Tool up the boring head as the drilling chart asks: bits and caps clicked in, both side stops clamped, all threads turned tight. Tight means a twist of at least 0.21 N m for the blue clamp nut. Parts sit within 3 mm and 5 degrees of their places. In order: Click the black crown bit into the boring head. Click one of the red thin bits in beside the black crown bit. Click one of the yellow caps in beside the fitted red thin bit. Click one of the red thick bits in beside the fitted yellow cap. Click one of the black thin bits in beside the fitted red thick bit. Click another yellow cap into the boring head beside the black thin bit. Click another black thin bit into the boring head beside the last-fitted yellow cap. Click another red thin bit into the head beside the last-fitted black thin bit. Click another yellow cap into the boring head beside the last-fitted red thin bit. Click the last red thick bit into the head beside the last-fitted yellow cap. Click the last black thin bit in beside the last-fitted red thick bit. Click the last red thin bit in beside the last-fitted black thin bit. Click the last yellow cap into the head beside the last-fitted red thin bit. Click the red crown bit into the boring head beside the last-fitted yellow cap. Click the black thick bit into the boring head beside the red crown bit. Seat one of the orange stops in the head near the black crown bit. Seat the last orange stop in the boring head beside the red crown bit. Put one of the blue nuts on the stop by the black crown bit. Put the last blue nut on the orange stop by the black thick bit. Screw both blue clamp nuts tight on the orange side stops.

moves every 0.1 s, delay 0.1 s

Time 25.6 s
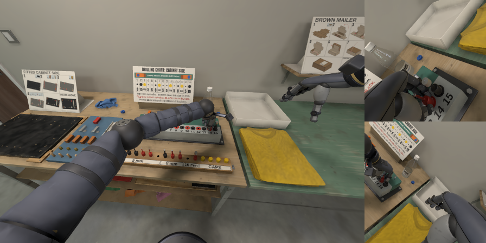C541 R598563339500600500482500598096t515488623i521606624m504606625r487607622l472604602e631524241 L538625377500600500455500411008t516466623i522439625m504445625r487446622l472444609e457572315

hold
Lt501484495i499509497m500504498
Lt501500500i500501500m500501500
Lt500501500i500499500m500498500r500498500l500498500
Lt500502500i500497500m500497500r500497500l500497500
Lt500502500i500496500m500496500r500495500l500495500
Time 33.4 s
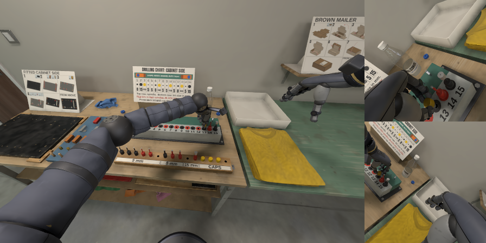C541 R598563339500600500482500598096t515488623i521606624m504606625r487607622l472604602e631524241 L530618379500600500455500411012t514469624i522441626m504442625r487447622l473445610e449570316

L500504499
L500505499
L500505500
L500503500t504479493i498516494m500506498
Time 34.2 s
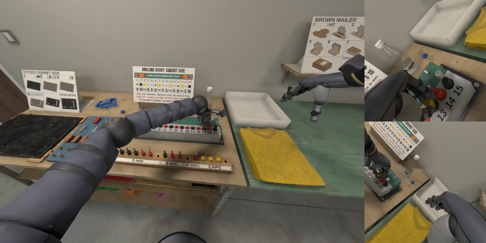C541 R598563339500600500482500598096t515488623i521606624m504606625r487607622l472604602e631524241 L531621378500600500455500411012t515469624i522441626m504442626r487447622l473445610e449571316

L500514500i498521491
L500512500m501507497
L499513500t503470487i502521491
L499513501
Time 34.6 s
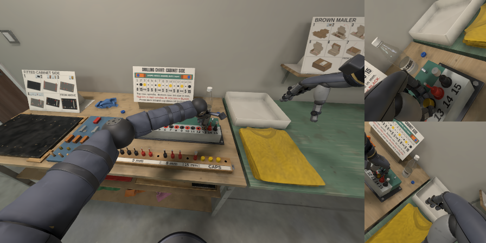C541 R598563339500600500482500598096t515488623i521606624m504606625r487607622l472604602e631524241 L531624379500600500455501411012t516469624i517441625m504443625r487447622l473445610e450572316

L499514501
L499513501t503469487i503518493m500507496
L499509500
L499505500
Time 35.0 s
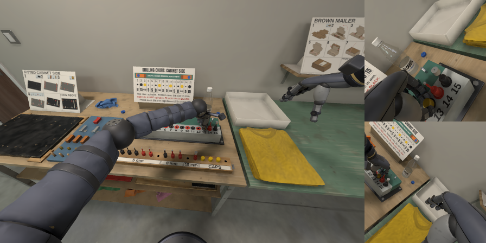C541 R598563339500600500482500598096t515488623i521606624m504606625r487607622l472604602e631524242 L531625379501600501455501411012t516469624i521441625m504443624r487447622l473445610e450573317

L500501501
L500499502
hold
hold
Lt502477492i497513495m501507498
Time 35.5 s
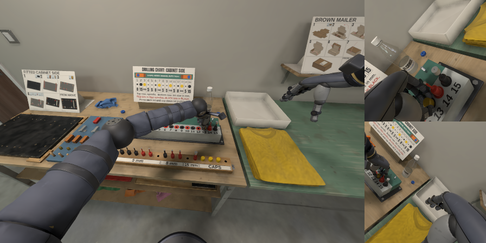C541 R598563339500600500482500598096t515488623i521606624m504606625r487607622l472604602e631524241 L531624378500600500455500411011t516468623i523442625m503442624r487447622l473445610e450572316

Lt500492498i499505498m500502499
Lt500501500i500499500m500499500r500499500l500499500
Lt500502500i501498500m500498500r500497500l500497500
Lt500502500i501497500m500497500r500496500l500496500
Lt500503500i501496500m500496500r500495500l500495500
Lt499505500i499492500m500493500r500486500l500491500
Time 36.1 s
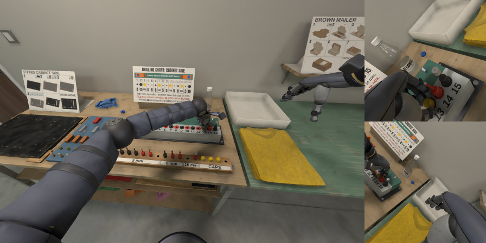C541 R598563339500600500482500598096t515488623i521606624m504606625r487607622l472604602e631524241 L531624379500600500455500411017t516472624i524440626m503440625r487445622l473442610e450572316

Lt499505500i498493500m501494500
Lt499502500m501495500l500492500
Lt499499500i498499500l500494500
hold
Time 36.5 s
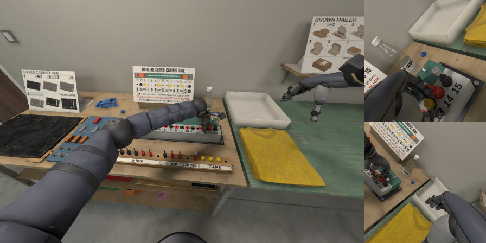C541 R598563339500600500482500598096t515488623i521606624m504606625r487607622l472604602e631524241 L531624379500600500455500411029t516476624i522432626m504432625r487431622l473432610e450572316

L500499499
L500497499
L499487499
L496478496
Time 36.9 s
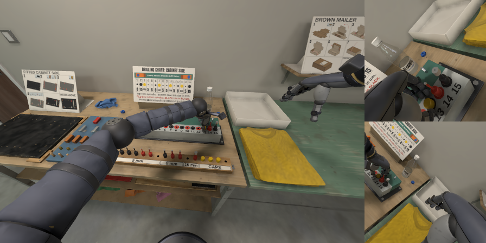C541 R598563339500600500482500598096t515488623i521606624m504606625r487607622l472604602e631524241 L531624378500600500455500411028t515475624i521432626m504432625r487431622l473429610e449572316

L485481483
L472491469e457495501
L465499461e451498498
L465500460
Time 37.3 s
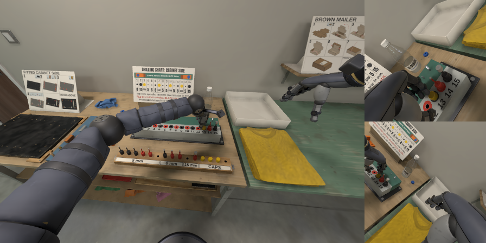C541 R598563339500600500482500598096t515488623i521606624m504606625r487607622l472604602e631524241 L525617372500600500455500411028t515475624i521432626m504431625r487431622l473429610e439569316

L466501460
L466501460
L466501460
L466503460e462501486
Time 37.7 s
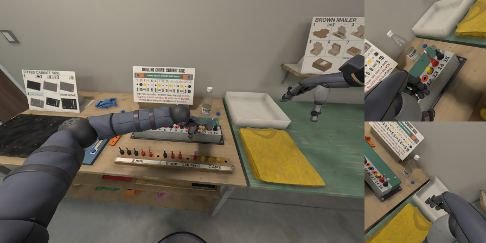C541 R598563339500600500482500598096t515488623i521606624m504606625r487607622l472604602e631524241 L510617355500600501455501411028t515475624i521432626m504431625r487431622l473429610e420570313

L469512464e465504485
L474523470
L485533482
L495537493
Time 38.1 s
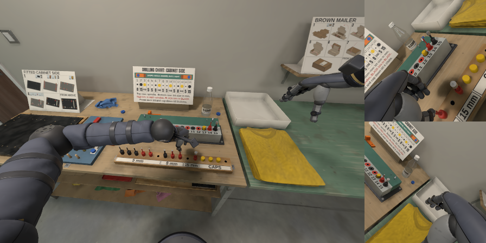C541 R598563339500600500482500598096t515488623i521606624m504606625r487607622l472604602e631524241 L498622340500600501455501411028t515475624i521432626m504431625r487431622l473429610e405573307

L500533499
L501525500
L500513500
hold
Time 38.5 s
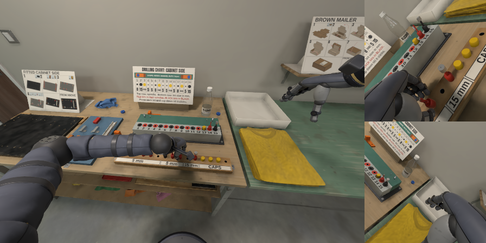C541 R598563339500600500482500598096t515488623i521606624m504606625r487607622l472604602e631524241 L496635338500600500455500411028t515475624i521432626m504431625r487431622l473429610e404580304

hold
L500500500
Lt500496501i500505500m500503501r500505500l500504500
Lm500504501r500506500l500505500
Lt500495500i500506500m500505500r500506500l500505500
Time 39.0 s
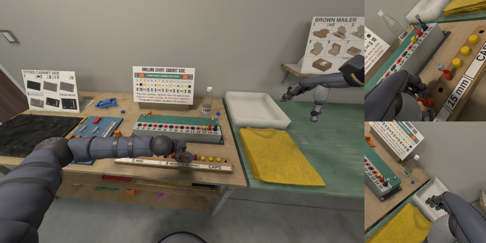C541 R598563339500600500482500598096t515488623i521606624m504606625r487607622l472604602e631524241 L496636338500600500455500411026t515474624i521433626m504432625r487432622l472430610e405581304

Lt500494500i500506500m500506500r500506500l500506500
Lt500494500i500506500m500506500r500506500l500506500
Lt500500499m500505500r500506500l500506499
Lt500500499i500501499m500506499r500506499l500506499
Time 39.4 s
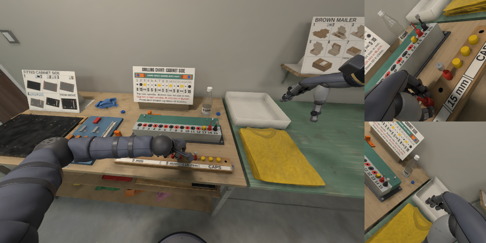C541 R598563339500600500482500598096t515488623i521606624m504606625r487607622l472604602e631524241 L496636338500600500455500411015t515469625i521439626m504439626r487440622l472437610e405581304

Lm500506500r500506499l500506500
Lt500499500m500505500r500506500
Lt500495499i500503499m500500499r500502500
Lt501486496i499508498m500501498
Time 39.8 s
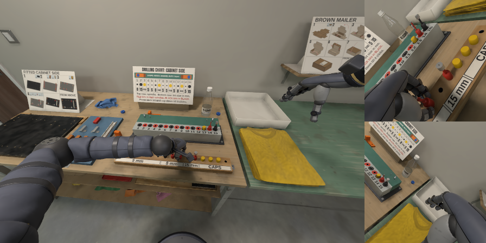C541 R598563339500600500482500598096t515488623i521606624m504606625r487607622l472604602e631524241 L496636338500600500455500411013t515471625i521440625m504445626r487447621l472444609e405581304

Lt502482494i499510497m500502497
L500497500t502484495m500504498
L500485500i500511497m500505498l500501500e499489503
L500470500t501486496e498481505
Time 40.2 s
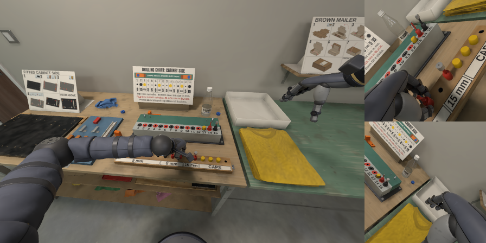C541 R598563339500600500482500598096t515488623i521606624m504606625r487607622l472604602e631524241 L496636338500600500455500411010t515467624i521440626m504444625r487448621l472445609e405581304

L502457503i499511496e500475507
L505453508t501484495i499512495
L515465523t502481494i499513495m501505498
L524481538t502479493i499514495
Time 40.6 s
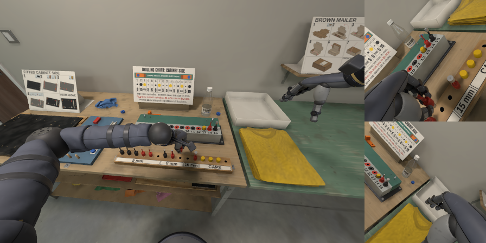C541 R598563339500600500482500598096t515488623i521606624m504606625r487607622l472604602e631524241 L498618341500600500455500411010t515468624i522441626m503445625r487448621l472446609e407570308

L530492545
L531495547e538494514
L531496547i498515494m500506497e540495512
L530497547e543497510
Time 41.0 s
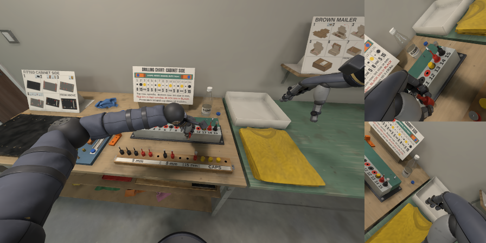C541 R598564339500600500482500598096t515488623i521606624m504606625r487607622l472604602e631524240 L509615357500600499455499411009t515467624i522440626m504444625r487448621l472446609e419568313

L529498545e545497508
L526499542e543497505
L517507527
L507515511
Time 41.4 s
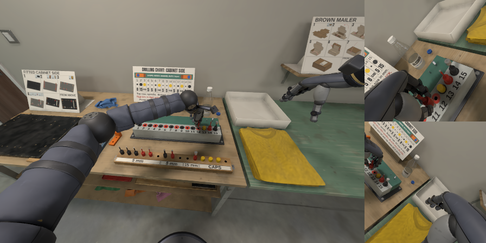C541 R598563339500600500482500598096t515488623i521606624m504606625r487607622l472604602e631524241 L521614376500600499455499411009t514467624i521440626m503445625r487448621l472446609e438567317

L500513502
L499505500
hold
hold
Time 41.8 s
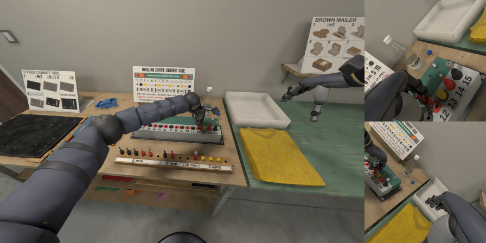C541 R598563339500600500482500598096t515488623i521606624m504606625r487607622l472604602e631524241 L523618379500600500455500411009t514467624i521440626m503445625r487448621l472446609e442569317

L500502500
L499505500
L499507500
L499507500
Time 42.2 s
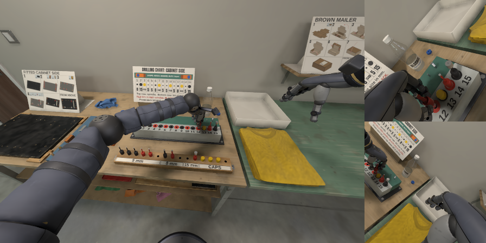C541 R598563339500600500482500598096t515488623i521606624m504606625r487607622l472604602e631524241 L523619379500600500455500411009t514467624i521440626m503445625r487448621l472446609e441570317

hold
L500501500
hold
hold
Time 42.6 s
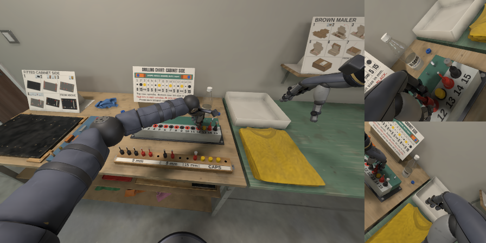C541 R598563339500600500482500598096t515488623i521606624m504606625r487607622l472604602e631524241 L523621379500600500455500411009t514467624i521440626m503445625r487448621l472446609e442571316

L500506500t504474489i499520492m501507497
L500512500t504472488
L500516500i499521491m501508496
L500520500i498521491
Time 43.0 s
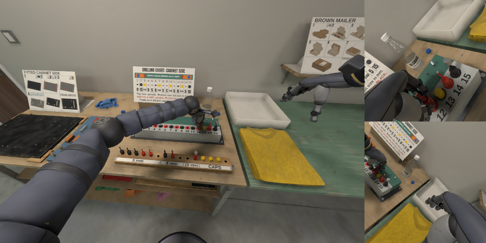C541 R598563339500600500482500598096t515488623i521606624m504606625r487607622l472604602e631524242 L523623380500600501455501411007t514465623i524440626m503445625r487448621l472446609e442572317

L501519501
L501518500t506471487i495516493m501506497
hold
hold
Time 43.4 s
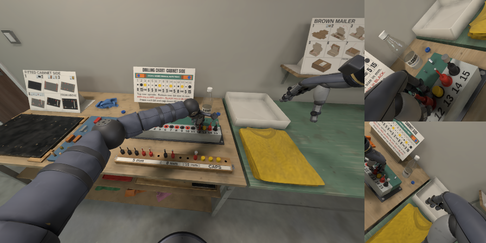C541 R598563339500600500482500598096t515488623i521606624m504606625r487607622l472604602e631525242 L523625380500600501455501411007t512466623i524442625m503445624r487448621l472446609e442573317

L501507501
L501503501
L501500501
L501498501
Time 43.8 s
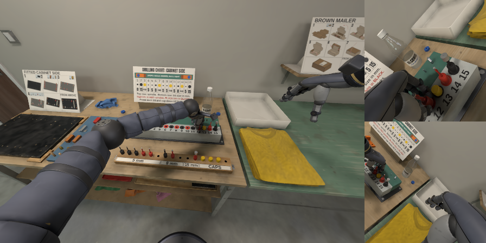C541 R598563339500600500482500598096t515488623i521606624m504606625r487607622l472604602e631524241 L522625379500600500455500411007t512466623i524442625m503445624r487448621l472446609e442573316

L501498501
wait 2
Lt503485495i498509497m501504498
Lt500501500i500501500m500501500
Lt500501500i500499500m500498500r500498500l500498500
Lt500502500i500497500m500497500r500497500l500497500
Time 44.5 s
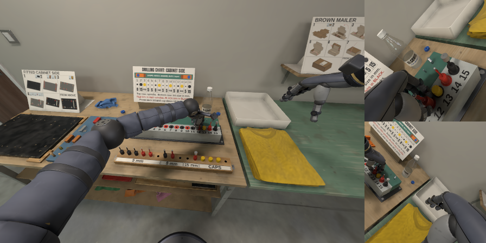C541 R598563339500600500482500598096t515488623i521606624m504606625r487607622l472604602e631524241 L522625379500600500455500411010t512468624i524441626m503445624r487448621l472446609e442573316

Lt500502500i500496500m500496500r500495500l500495500
Lt501506500i500492500m500490500r500488500l500492500
Lt503507500i498493500m500490501r500490500l500489500
Lt503505501r500490500l500492500
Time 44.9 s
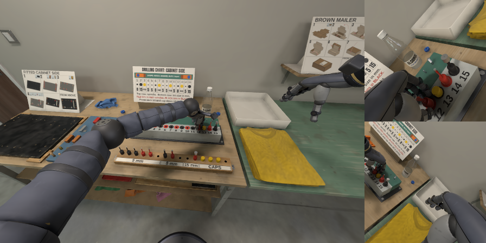C541 R598563339500600500482500598096t515488623i521606624m504606625r487607622l472604602e631524241 L523625379500600500455500411022t512473624i524435626m503437624r487439621l472439609e442573316

L500500500t502501501l500492500
Li499500500
Li499500500
hold
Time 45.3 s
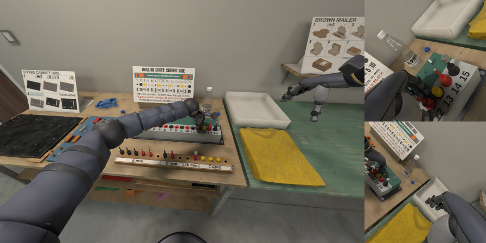C541 R598563339500600500482500598096t515488623i521606624m504606625r487607622l472604602e631524241 L523625379500600500455500411028t515475625i522432626m503432625r487432621l472429609e442573316

L500492500
L500479500e498486502
L497466499e494479503
L491457496
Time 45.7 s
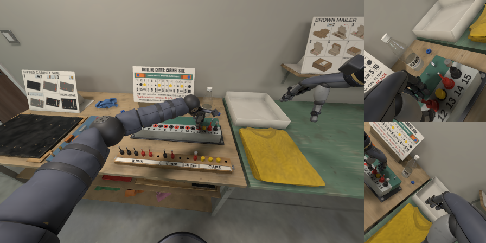C541 R598563339500600500482500598096t515488623i521606624m504606625r487607622l472604602e631524241 L523619379500600500455500411028t515475625i521432626m503432625r487431621l472429609e442570316

L479464490
L463482484
L452499480
L449505479e446504487
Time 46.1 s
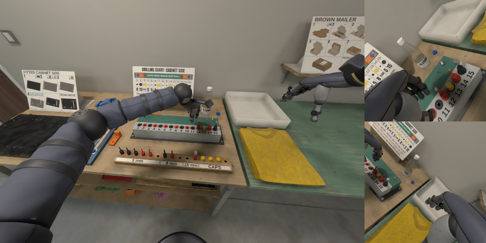C541 R598563339500600500482500598096t515488623i521606624m504606625r487607622l472604602e631524241 L511607374500600501455501411028t515475625i521432626m503432625r487431621l472429609e431564316

L450507479e449503484
L451507478e449502480
L450507478e451503477
L450507478e454504474
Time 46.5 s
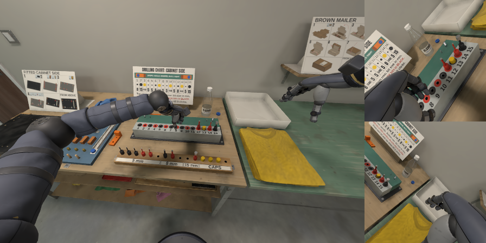C541 R598564339500600500482500598096t515488623i521606624m504606625r487607622l472604602e631524241 L490609365500600501455501411028t515475625i521432626m503432625r487431621l472429609e408565310

L450506478e456502471
L450506478e458500468
L450506478e459499464
L451506479e461498461
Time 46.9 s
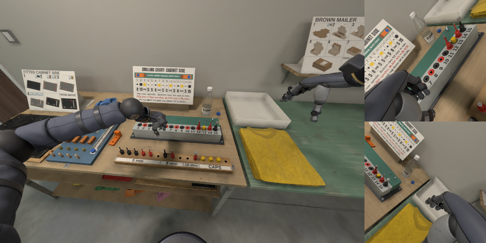C541 R598563339500600500482500598096t515488623i521606624m504606625r487607622l472604602e631524241 L469612356500600500455500411028t515475625i521432626m503432625r487431621l472429609e389566297

L451506479
L451506479
L454513480
L462524483
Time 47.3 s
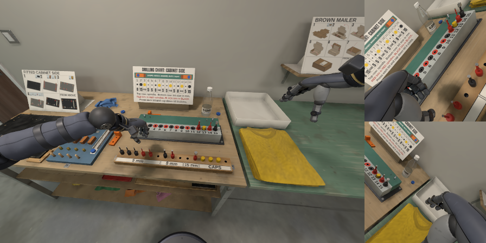C541 R598563339500600500482500598096t515488623i521606624m504606625r487607622l472604602e631524241 L448614347500600500455500411028t515475625i521432626m503432625r487431621l472429609e374566279

L475535489
L489541496
L497539500
L500531500
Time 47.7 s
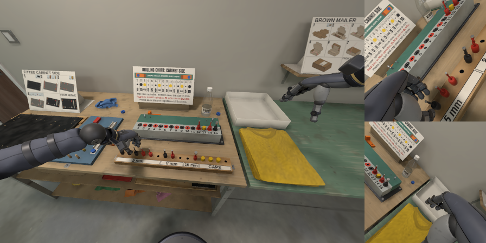C541 R598563339500600500482500598096t515488623i521606624m504606625r487607622l472604602e631524241 L439629343500600500455500411028t515475625i521432626m503432625r487431621l472429609e368568269

L501519499
L500508500
L500501500
hold
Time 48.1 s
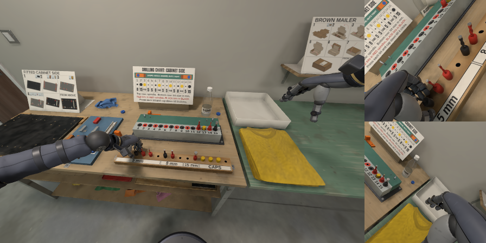C541 R598563339500600500482500598096t515488623i521606624m504606625r487607622l472604602e631524241 L439636343500600500455500411028t515475625i521432626m503432625r487431621l472429609e369572269

hold
L500500500t500493500i500505500m501505500r500505500l500505500
hold
Lt500494500i500506500m500505500r500505500l500506500
Lt500494500i500506500m500505500r500505500l501506500
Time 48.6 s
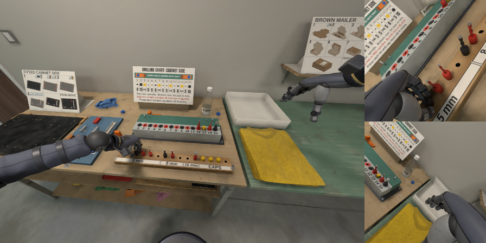C541 R598563339500600500482500598096t515488623i521606624m504606625r487607622l472604602e631524241 L439636343500600500455500411018t515470625i521436626m504436625r487436621l472433610e369572269

Lt500499500i500506500m500505500r500505500l501506500
Li500502500m500505500r500505500l500506500
Lm500505500r500505500l500506500
Li500500499m500506500r500505500l500506500
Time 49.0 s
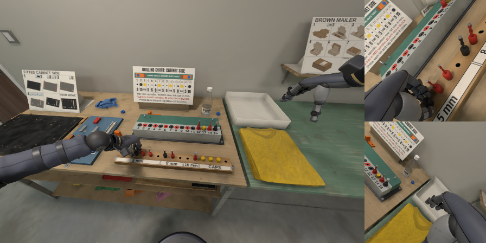C541 R598563339500600500482500598096t515488623i521606624m504606625r487607622l472604602e631524241 L439636343500600500455500411014t514470625i521439626m504442626r487442622l472442610e369572269

Lt501491498i500506499m500501499r500505500
Lt502483495i499510497m500501498
Lt502480494i499511497m500502498
Li499511496m500504498
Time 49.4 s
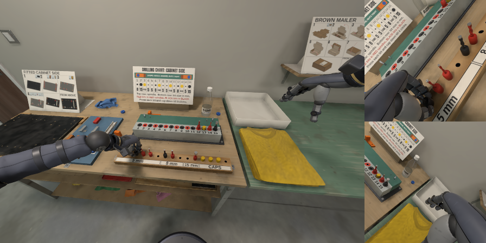C541 R598563339500600500482500598096t515488623i521606624m504606625r487607622l472604602e631524241 L440636343500600500455500411011t515467625i521440626m504442625r487447622l472446610e369572269

L500492500i499512496m501505498r500501500
L500478500e498488500
L502464502
L505454503t502482494i499513496
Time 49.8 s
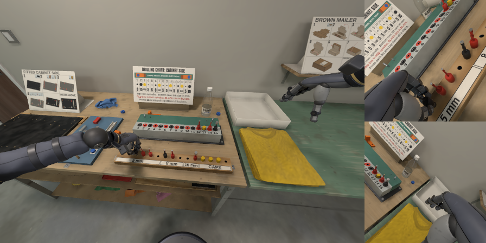C541 R598563339500600500482500598096t515488623i521606624m504606625r487607622l472604602e631524241 L440628343500600500455500411010t514467625i521440626m504443625r487448622l473446610e368568269

L516458507t502479493i499514495m500506498
L532473516t503477491i499515494m500506497
L545488522t503476491i499516494m500507497
L550495525t503477491
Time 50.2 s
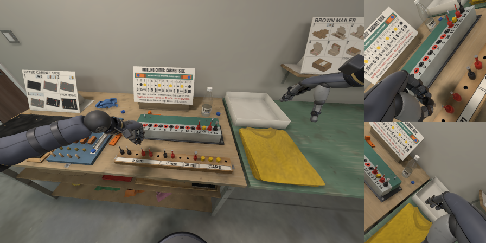C541 R598563339500600500482500598096t515488623i521606624m504606625r487607622l472604602e631524241 L449616348500600500455500411010t514466624i522440626m504443625r487448622l473446610e372566276

L551498525e536504544
L550498524e539502541
L549497523e541502537
L549498524e543501534
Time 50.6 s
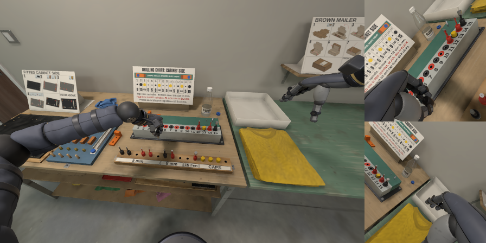C541 R598564339500600500482500598096t515488623i521606624m504606625r487607622l472604602e631524241 L470615358500600499455499411009t514466624i522439626m504443625r487448622l473446610e387568295

L550498524e545499531
L550498524
L550498524
L550498524
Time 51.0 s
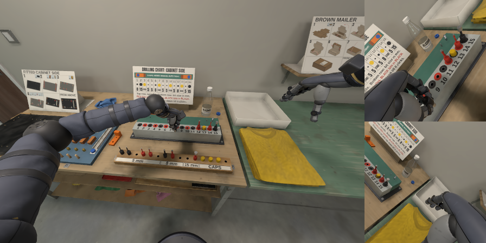C541 R598563339500600500482500598096t515488623i521606624m504606625r487607622l472604602e631524241 L492614368500600499455499411009t514465624i522439626m504443625r487448622l473446610e406568308

L548497524
L546498523
L536503518
L519512509e521503502
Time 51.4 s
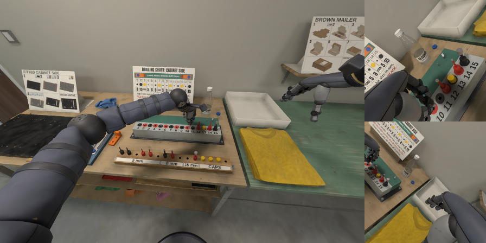C541 R598563339500600500482500598096t515488623i521606624m504606625r487607622l472604602e631524241 L512614378500600499455499411009t514465624i522439626m504443625r487448622l473446610e429568315

L504514503
L498508501t504478492i498517493
hold
hold
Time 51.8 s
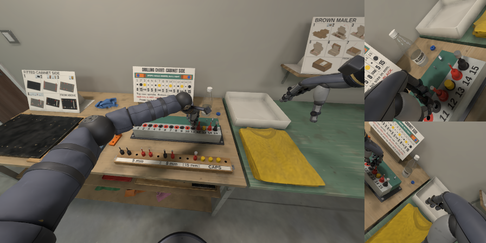C541 R598564339500600500482500598096t515488623i521606624m504606625r487607622l472604602e631524241 L515618380500600500455500411009t514466624i522440626m504443625r487448622l473446610e435569316

L500500499
L500501499
L499502498
L499503498
